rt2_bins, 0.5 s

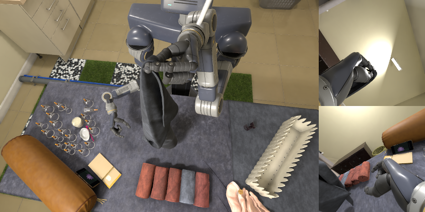R 438 -292 164, 36 87 -35, 93 -38 0, 34, tips 15 13 124, 15 80 125, 7 43 74, -10 41 66, -22 39 60. L 467 -47 872, 55 -79 28, -82 -57 0, 0, tips 11 -46 123, 21 -47 124, 6 -45 63, -10 -43 56, -22 -42 51. Camera 653 18 1135, -38 -13 -92, -16 99 -7

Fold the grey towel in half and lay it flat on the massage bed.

0 128 128 128 128 128 128 166 128 128 128 128 128 128 128 128 128 128 128 128 128 128 128 128 128 128 128 128 128 255 128 128 128 128 128 128 128 128 128 128 128 128 128 128 128
